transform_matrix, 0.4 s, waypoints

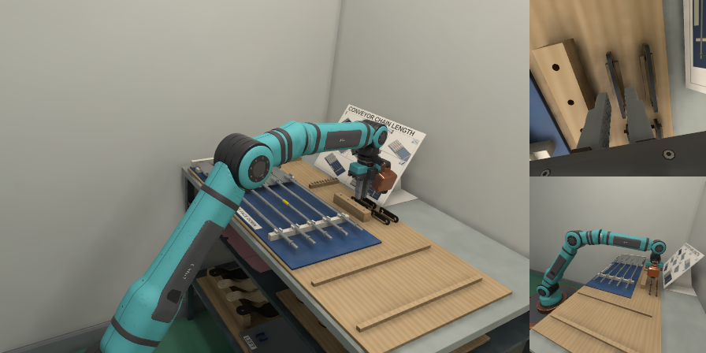R 818 526 58, 0 0 -100, 92 39 0, 17. Camera 266 -774 705, 14 90 -40, 99 -13 7
matrix: -0.390 0.921 0.003 0.818 0.921 0.390 -0.001 0.526 -0.002 0.002 -1.000 0.058; gripper: 0.017

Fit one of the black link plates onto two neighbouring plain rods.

matrix: -0.390 0.921 0.001 0.818 0.921 0.390 -0.002 0.527 -0.003 0.000 -1.000 0.034
